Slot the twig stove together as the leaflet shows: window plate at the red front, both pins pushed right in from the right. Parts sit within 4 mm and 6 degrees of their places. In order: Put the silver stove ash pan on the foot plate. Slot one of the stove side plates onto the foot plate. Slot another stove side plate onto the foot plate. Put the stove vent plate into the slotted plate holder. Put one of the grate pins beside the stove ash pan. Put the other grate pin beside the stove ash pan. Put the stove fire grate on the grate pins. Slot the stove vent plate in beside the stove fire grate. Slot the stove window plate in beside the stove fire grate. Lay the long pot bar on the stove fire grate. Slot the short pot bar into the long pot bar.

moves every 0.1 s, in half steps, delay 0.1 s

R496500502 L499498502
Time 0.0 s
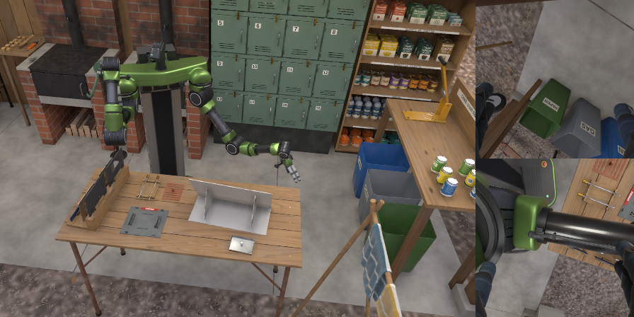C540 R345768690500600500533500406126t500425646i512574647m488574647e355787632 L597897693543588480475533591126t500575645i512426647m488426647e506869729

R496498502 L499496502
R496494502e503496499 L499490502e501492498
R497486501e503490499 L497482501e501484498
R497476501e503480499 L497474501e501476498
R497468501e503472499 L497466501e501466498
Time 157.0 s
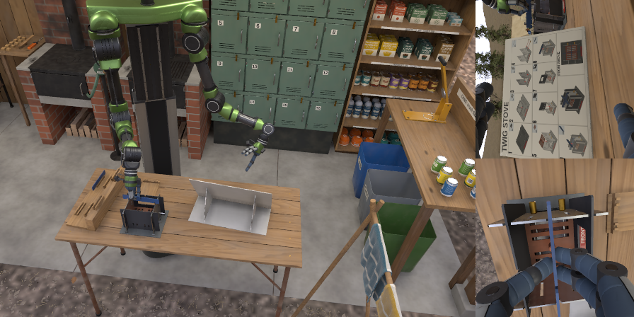C540 R382846585502600508510492599000t500492644i512507646m488506646e350793678 L522853669441524423514597519126t500575645i512426647m488426647e473791726

R497524505501498491500
R498524503
R498524503t500513494i500490496m500485492
R497522501
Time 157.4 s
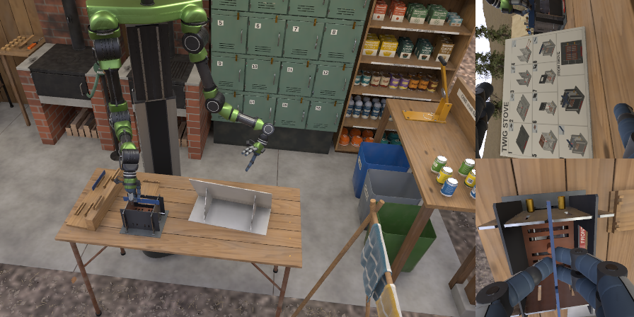C540 R382850585506599509509491599000t500492644i512507646m488506646e349793679 L522853669441524423514597519126t500575645i512426647m488426647e473791726

R497520501
R497516501
R497510501
hold
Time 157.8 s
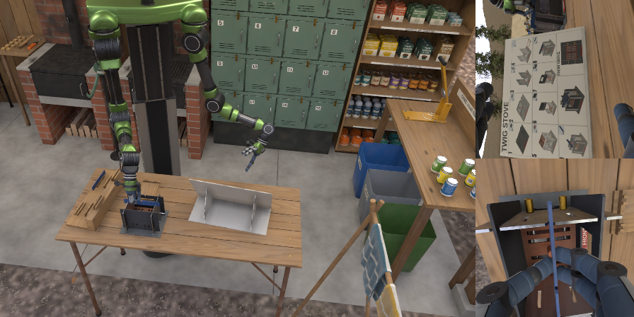C540 R382853585507599509509491599000t500492644i512507646m488506646e349793679 L522853669441524423514597519126t500575645i512426647m488426647e473791726

R499502502
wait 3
Rt500506498i500494498m500492497
Rt500499500i500499500m500499500
Rt500498500i500502500m500501500
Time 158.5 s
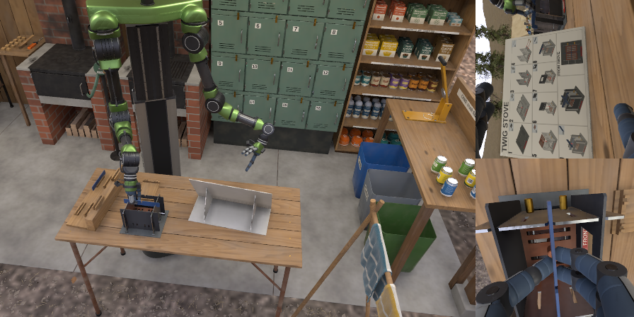C540 R382853585506599509509491599000t500491645i512507646m488507646e349793679 L522853669441524423514597519126t500575645i512426647m488426647e473791726

Rt500497500i500503500m500503500
Rt500497500i500504500m500504500
Rt500492500i500509500m500510500
Rt500491500i500510500m500511500
Rt500493501
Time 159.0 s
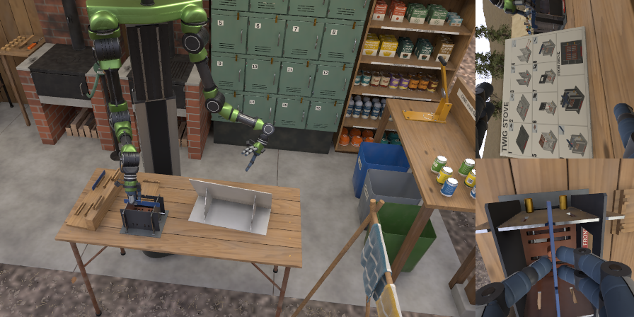C540 R382854585507599509509491599007t500487645i512511646m488511647e349793679 L522853669441524423514597520126t500575645i512426647m488426647e473791726

Rt500496501i500505500
hold
R497500501t500499500
hold
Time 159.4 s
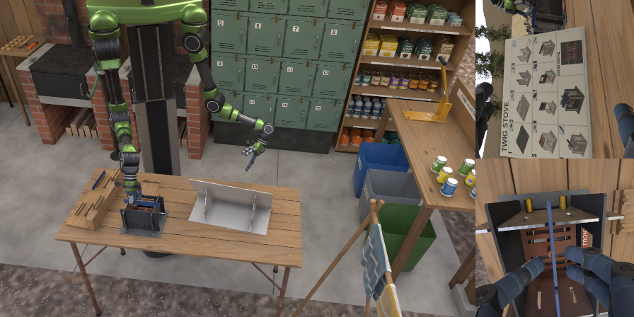C540 R382854585507599509509491599023t500479645i512520646m488520646e349793679 L522853669441524423514597519126t500575645i512426647m488426647e473791726

R497492501
R497476501
R494462506500504500500
R488452512502514501500
R476452521502526504500
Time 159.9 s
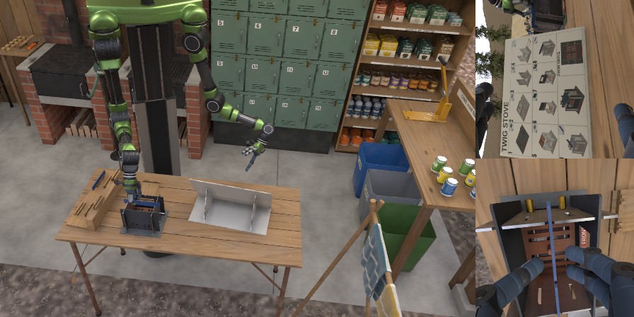C540 R381849586507599509511491599023t500479645i512520646m488520647e349793679 L522853669441524423514597519126t500575645i512426647m488426647e473791726

R464458530506538506500
R450468542508546507500
R438478554508550507500
R426486563508550507500
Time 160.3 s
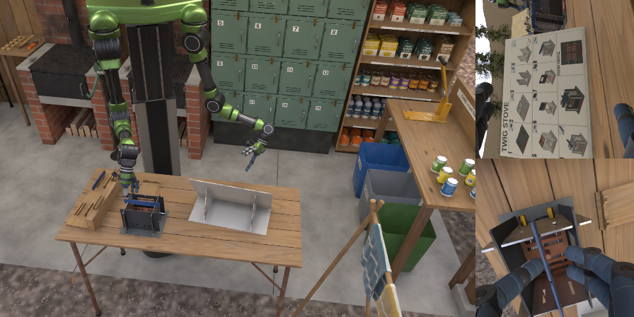C540 R375844591506599510532488594023t500479645i512520646m488520647e347794683 L522853669441524423514597519126t500575645i512426647m488426647e473791726

R416492569509550508500
R407500575510552506500
R400510580510552506500
R395520584509552508500
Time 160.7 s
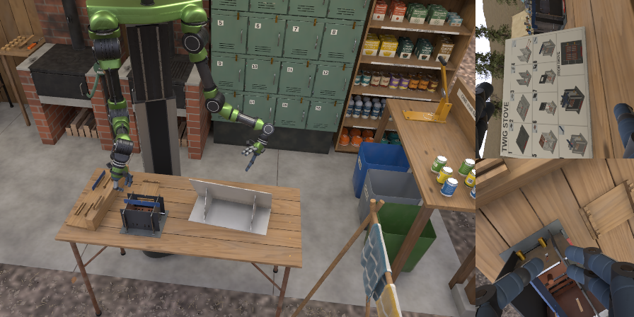C540 R364843601506599513554486583023t500479645i512520646m488520647e345794689 L522853669441524423514597519126t500575645i512426647m488426647e473791726

R392530585509552508500
R391538587509552508500
R390546589508552507500
R390552589509552508500
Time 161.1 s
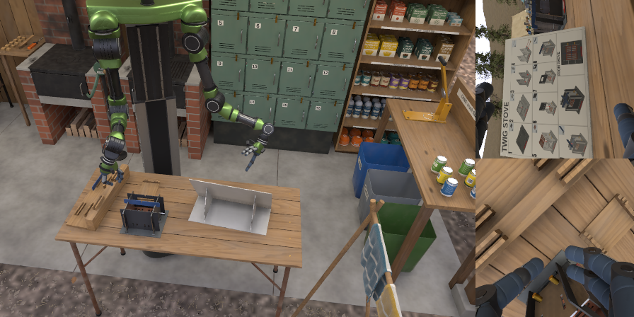C540 R347848614507599516575485564023t500479645i512520646m488520647e342794700 L522853669441524423514597519126t500575645i512426647m488426647e473791726

R390558589509552508500
R391562587509550508500
R395564584509550508500
R401564581508550507500
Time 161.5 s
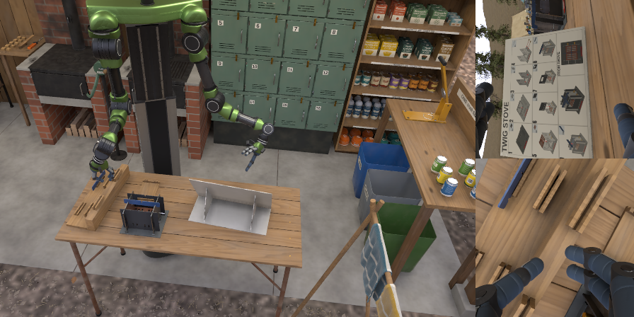C540 R329858629508598519592485537023t500479645i512520646m488520647e343793711 L522853669441524423514597519126t500575645i512426647m488426647e473791726

R408562578508552510500
R415560573508552510500
R424556567509552508500
R436552558508550507500
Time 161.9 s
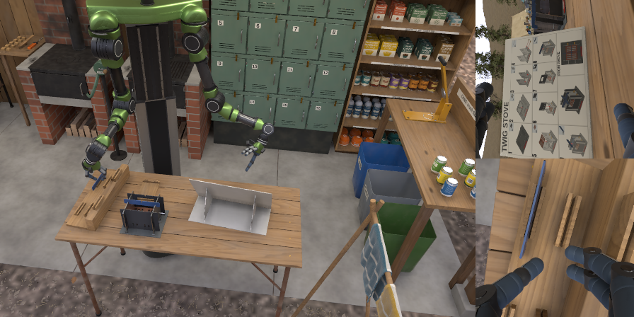C540 R315867640510597521599488510023t500479645i512520646m488520647e347793712 L522853669441524423514597519126t500575645i512426647m488426647e474791726

R449548547508550507500
R464540534508544507500
R475530523506536506500
R486518512504524505500
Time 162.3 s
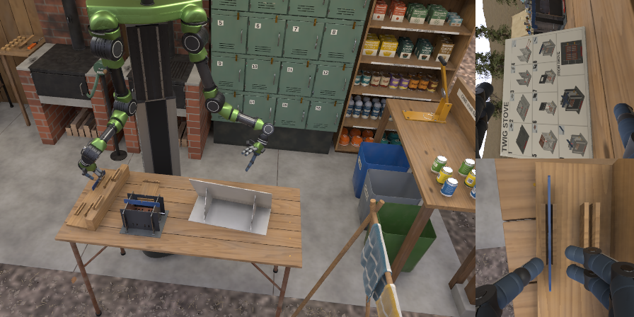C540 R309874646513597522598491485023t500479645i512520646m488520647e348793709 L522853669441524423514597520126t500575645i512426647m488426647e474791726

R491510507
hold
hold
hold
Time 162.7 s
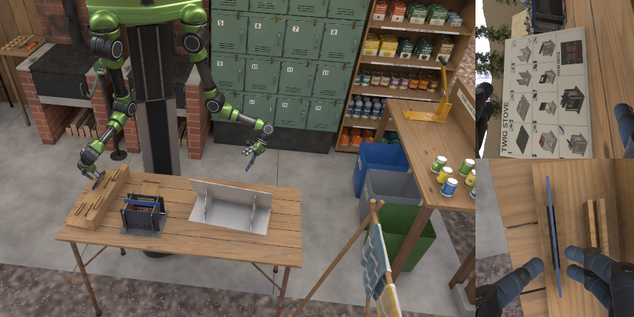C540 R308875647512597522598492479023t500479645i512520646m488520647e348794708 L522853669441524423514597520126t500575645i512426647m488426647e474791726

R500512500t500504500i500496500m500496500
R501524498t500505500m500495500
R499534497i500496500
R498534499t500505500i500495500m500495500
R498526499t500505500m500495500
